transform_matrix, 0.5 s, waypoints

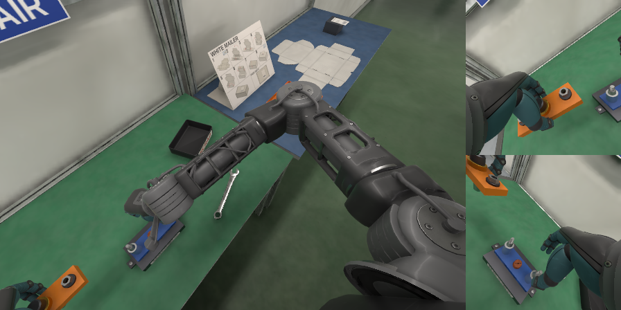R 484 -38 147, 2 0 -100, 94 34 2, 64, tips 15 7 124, 23 86 126, 6 87 125, -10 41 66. L 485 215 193, 2 0 -100, -100 -2 -2, 44, tips 15 -15 124, 23 -74 125, 6 -74 125, -10 -43 56. Base. Camera 204 -55 700, 35 -43 -83, -78 -63 0
right matrix: -0.342 0.939 0.024 0.484 0.940 0.342 0.000 -0.038 -0.008 0.022 -1.000 0.147; gripper: 0.064; thumb: 0.015 0.007 0.124; index: 0.023 0.086 0.126; middle: 0.006 0.087 0.125; ring: -0.010 0.041 0.066
left matrix: 0.018 -1.000 0.017 0.485 -1.000 -0.018 -0.001 0.215 0.001 -0.017 -1.000 0.193; gripper: 0.044; thumb: 0.015 -0.015 0.124; index: 0.023 -0.074 0.125; middle: 0.006 -0.074 0.125; ring: -0.010 -0.043 0.056
base: 0.000 0.000 0.000

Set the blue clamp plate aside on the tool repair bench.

right matrix: -0.016 1.000 0.025 0.485 1.000 0.016 -0.002 -0.001 -0.003 0.025 -1.000 0.141; gripper: 0.065; middle: 0.007 0.087 0.125; ring: -0.010 0.041 0.067
left matrix: 0.018 -1.000 0.017 0.486 -1.000 -0.018 -0.001 0.215 0.001 -0.017 -1.000 0.196; gripper: 0.029; thumb: 0.016 -0.048 0.115; index: 0.022 -0.056 0.121; middle: 0.006 -0.057 0.119
